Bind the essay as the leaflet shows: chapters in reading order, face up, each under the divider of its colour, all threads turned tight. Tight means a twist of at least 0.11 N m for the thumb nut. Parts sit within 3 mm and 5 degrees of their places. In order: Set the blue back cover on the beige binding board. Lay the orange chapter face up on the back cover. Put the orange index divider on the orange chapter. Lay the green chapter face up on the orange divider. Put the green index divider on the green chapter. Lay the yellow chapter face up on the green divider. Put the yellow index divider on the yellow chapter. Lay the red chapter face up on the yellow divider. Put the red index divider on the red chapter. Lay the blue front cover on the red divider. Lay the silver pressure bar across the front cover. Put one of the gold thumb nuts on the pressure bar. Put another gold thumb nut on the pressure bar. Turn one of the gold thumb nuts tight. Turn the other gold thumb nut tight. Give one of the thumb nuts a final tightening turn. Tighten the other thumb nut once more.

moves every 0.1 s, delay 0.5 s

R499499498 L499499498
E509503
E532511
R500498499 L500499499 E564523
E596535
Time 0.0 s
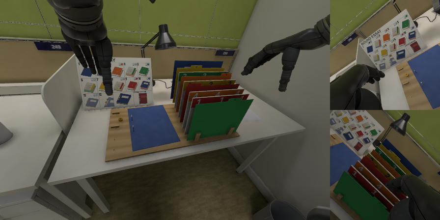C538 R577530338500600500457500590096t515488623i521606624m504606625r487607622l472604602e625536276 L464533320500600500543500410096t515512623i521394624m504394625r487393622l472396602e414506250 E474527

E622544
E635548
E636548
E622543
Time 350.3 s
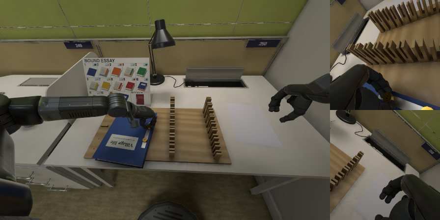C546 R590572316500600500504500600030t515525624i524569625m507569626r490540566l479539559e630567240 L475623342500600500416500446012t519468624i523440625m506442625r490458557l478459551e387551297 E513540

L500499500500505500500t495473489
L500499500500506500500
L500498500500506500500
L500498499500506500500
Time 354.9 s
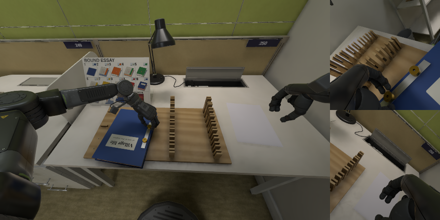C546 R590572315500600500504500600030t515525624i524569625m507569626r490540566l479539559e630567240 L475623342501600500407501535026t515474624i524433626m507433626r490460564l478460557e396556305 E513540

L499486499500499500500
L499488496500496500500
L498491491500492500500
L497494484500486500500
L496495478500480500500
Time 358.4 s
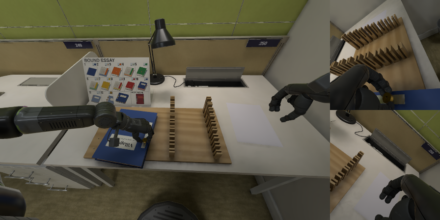C546 R590572316500600500504500600030t515525624i524569625m507569626r490540566l479539559e630567240 L471623322500600500405500470015t515470625i524441626m507438626r490460566l479461560e379553288 E513540

Lr500500497
Lr500500497l500500498
Lr500500497l500500498
hold
L499499499500501500500r500499497l500499498
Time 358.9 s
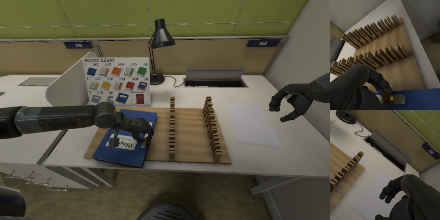C546 R590572316500600500504500600030t515525624i524569625m507569626r490540566l479539559e630567240 L471623322500600500405500470012t516468624i524442625m506439626r490460562l479461556e379553288 E513540

L499499499500509500500
L499499499500516500500
L499499500500519500500t501478492i497512496m500513495r499499499l500499499e505496507
L499499500500518500500t501475490i497514495m500514494
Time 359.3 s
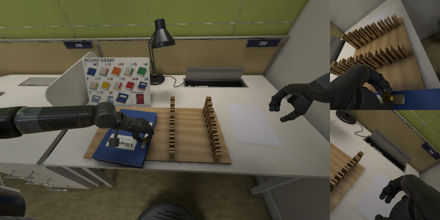C546 R590572316500600500504500600030t515525624i524569625m507569626r490540566l479539559e630567240 L471623322500600500405500470012t516468624i524442625m505440625r490460559l479461554e379553288 E513540

L500499499500517500500t499478492i497513495m500512495r500499499l500499499
L500499499500516500500t498475490i497515494m500512494r500499499
L499499500500516500500t497477491i497513495
L499499500500517500500t496475490i497513494r500498499
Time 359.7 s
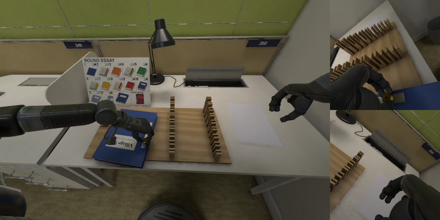C546 R590572316500600500504500600030t515525624i524569625m507569626r490540566l479539559e630567240 L471623322500600500401500488012t517468624i524442626m505440625r490459557l479460552e380552290 E513540

L500499499500517500500t495473489i497515494m500513494
L500499499500516500500t494474489
L500499500500517500500t493474489
L500499500500516500500m501513493
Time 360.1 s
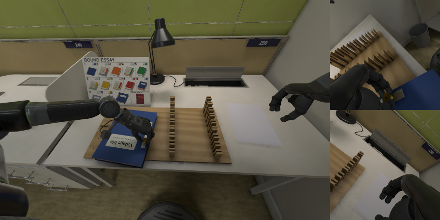C546 R590572315500600500504500600030t515525624i524569625m507569626r490540566l479539559e630567240 L471622321500600500401500516010t520467624i524442626m505442625r490458556l478459551e382553293 E513540

L500499499500512500500t491475489
L500499499500508500500
L500499499500496500500t489474488m500512494
hold
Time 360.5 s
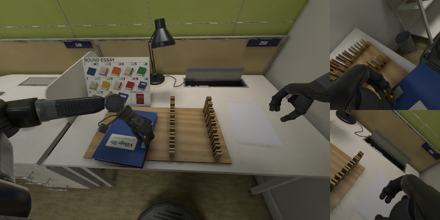C546 R590572315500600500504500600030t515525624i524569625m507569626r490540566l479539559e630567240 L471623321500600500407500537008t522465624i525443625m504442625r490457556l478459551e386554296 E513540

hold
Lt489474488i496513495
hold
Lt495487495i498507497m500507497
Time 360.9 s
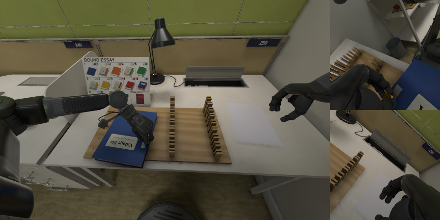C546 R590572315500600500504500600030t515525624i524569625m507569626r490540566l479539559e630567240 L471623321500600499410500544008t522466624i525444625m506442625r490457556l478459551e387555297 E513540

Lt501500500i501500500m500501500
Lt500501500i501499500m500499500
Li501499500m500498500
Lt499501500i500498500m500497500
Lt499502500i500498500m500497500
Lt496507500i500491500m500493500r500502504l500500502
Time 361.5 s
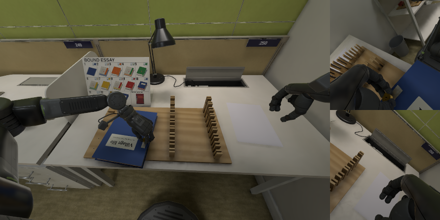C546 R590572315500600500504500600030t515525624i524569625m507569626r490540566l479539559e630567240 L471622321500600500409501541010t522467624i524443625m505441625r490457556l478459551e387555297 E513540

Lt493507500i499492500m501494500l500501503
Lt494505500m501497500r500502507l501502506
Lt497500500r500500504
Lr500500504l500500503
Ll500500502
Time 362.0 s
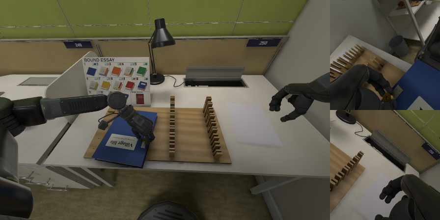C546 R590572315500600500504500600030t515525624i524569625m507569626r490540566l479539559e630567240 L471622321500600500409500542019t521471624i525438626m505436626r490457556l478459551e387555297 E513540

Lt499499500r500500502l500500502
hold
Lr500501501
L499495499t500501500i500499500m500499500r500501501
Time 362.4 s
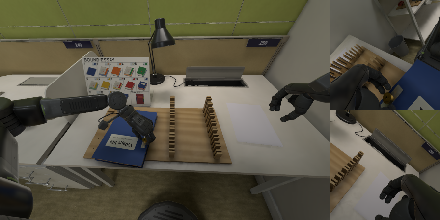C546 R590572315500600500504500600030t515525624i524569625m507569626r490540566l479539559e630567240 L471623321500600500409500542027t516475624i524433626m506433626r490459563l478460557e387555297 E513540

L499489499
L499482500m500498500
L499476500500499500500
L498472503500497500500t500501500i500499500
L495471506500494500500m500499500e494488494
L491472511500490500500t500501500i500499500e494488493
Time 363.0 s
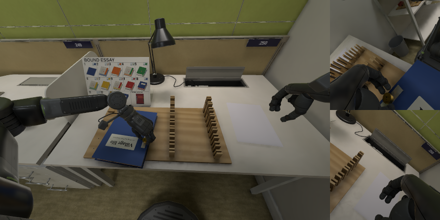C546 R590572315500600500504500600030t515525624i524569625m507569626r490540566l479539559e630567240 L471621321500600500409500542027t515474624i524432626m506432626r490460566l478460559e386554297 E513540

L488475514500486500500t500501500i500499500
L486478517500484500500i500499500m500499500
L486481518500484500500
L486481518500483500500t500501501i500499500m500499500
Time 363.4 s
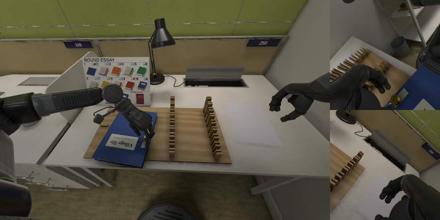C546 R590572315500600500504500600030t515525624i524569625m507569626r490540566l479539559e630567240 L470610323500600500407500537030t515475624i524431626m506431626r490460566l479460559e384551295 E513540

L485480518500483500500
L486480518500483500500t500501500i500499500m500499500
L486481518501483501500
L486481518501483501500t500501500i500499500m500499500
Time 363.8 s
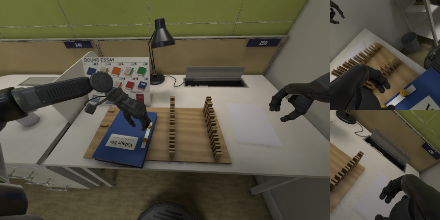C546 R590572315500600500504500600030t515525624i524569625m507569626r490540566l479539559e630567240 L465600330500600500401501516031t515476624i524430626m506430626r490460566l479460559e381548290 E513540

L486481517500483500500
L488483515500485500500
L490485513500488500500
L493489509501492500500e498494497
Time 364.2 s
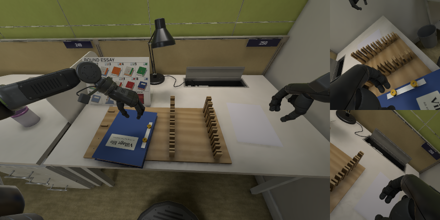C546 R590572315500600500504500600030t515525624i524569625m507569626r490540566l479539559e630567240 L459593337501600499400501494033t515477625i524429626m507429626r490460566l479460559e378546287 E513540

hold
L499498500
hold
L500499499
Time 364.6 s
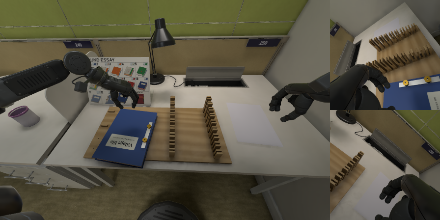C546 R590572315500600500504500600030t515525624i524569625m507569626r490540566l479539559e630567240 L453585345500600500405500469035t515478625i524428626m507428626r490460566l479460559e377544285 E513540

hold
hold
hold
hold
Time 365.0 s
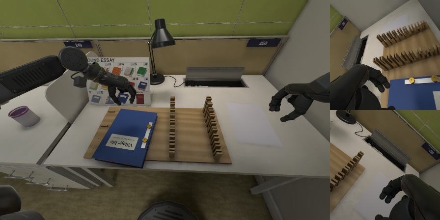C546 R590572316500600500504500600030t515525624i524569625m507569626r490540566l479539559e630567240 L452584347500600500406500466035t515478625i524428626m507428626r490460566l479460559e377543284 E513540

hold
hold
hold
hold
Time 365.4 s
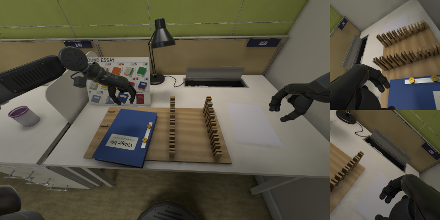C546 R590572315500600500504500600030t515525624i524569625m507569626r490540566l479539559e630567240 L452585347500600500406500466035t515478625i524428626m507428626r490460566l479460559e377543284 E513540

hold
hold
